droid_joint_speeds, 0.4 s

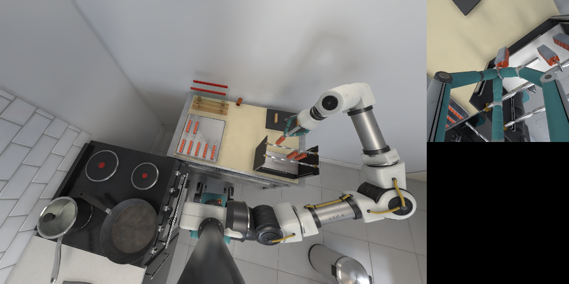R joints 138 67 -108 97 -67 105 14, 470 -321 247, 2 10 -100, -95 -30 -5, 1, tips 0 -7 198, 7 4 199, -5 3 198. Torso joints 273. Camera 122 -2 912, 36 6 -93, 14 -99 -1

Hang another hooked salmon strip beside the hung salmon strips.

[0.06, 0.18, 0.03, 0.13, -0.04, 0.11, -0.04, 1.00, 0.000, 0.000, 0.000, 0.000, 0.000, 0.000, 0.000, 0.000, 0.000, 0.000]
